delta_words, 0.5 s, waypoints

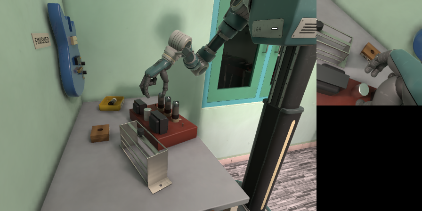R -10 230 650, 0 100 1, -95 0 -31, 52, tips 15 13 124, 24 80 125, 7 80 125, -10 40 66, -21 39 60. Base. Camera 1220, 0 40 92, 100 0 0

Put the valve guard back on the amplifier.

R left 40 down 25 near 191 ccw 11 open 1t500500500i500500500m500500500r500500499l500500500 B500500500
